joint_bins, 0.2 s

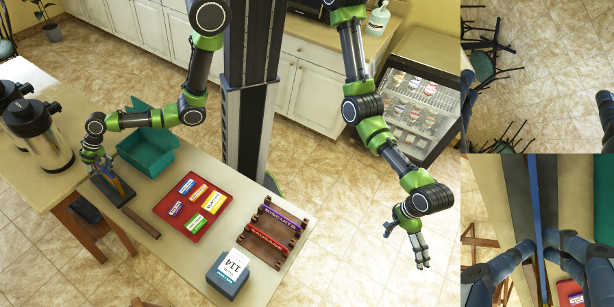R joints 96 7 87 23 -65 139, 64 -695 975, -4 4 -100, -51 86 6, 7, tips 0 -11 145, 12 14 146, -12 13 146. L joints 0 37 56 0 -104 0, 727 220 1056, 48 0 -88, -88 0 -48, 126, tips 0 75 145, 12 -74 147, -12 -74 147. Torso joints 842. Base. Camera 914 -415 1977, -60 19 -77, 30 95 0

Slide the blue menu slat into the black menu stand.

128 127 137 126 120 132 77 128 115 128 128 140 128 128 140 128 128 128 128 128 128 128 255 128 128 128 128 128 128 128 128 128 128 128 128 128
